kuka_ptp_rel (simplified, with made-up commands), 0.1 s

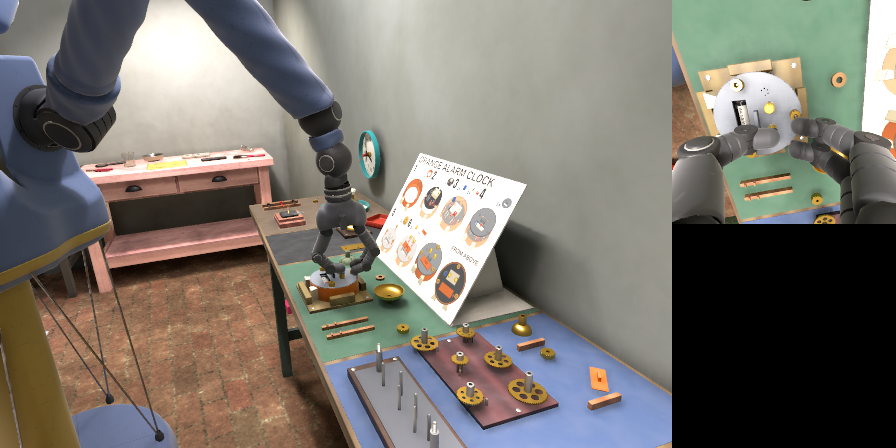R joints 34 134 -88 116 -35 12 149, 112 -878 860, 4 -6 -100, 38 -92 7, 10, tips 0 -16 157, 15 17 160, -15 16 160. Torso joints 629. Base. Camera -760 -1134 1281, 90 29 -32, 29 -96 -6

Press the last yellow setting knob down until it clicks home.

PTP_REL {A1 0.07, A2 -0.20, A3 -0.27, A4 -0.17, A5 0.14, A6 -0.08, A7 -0.11}
GRIP(12.3)
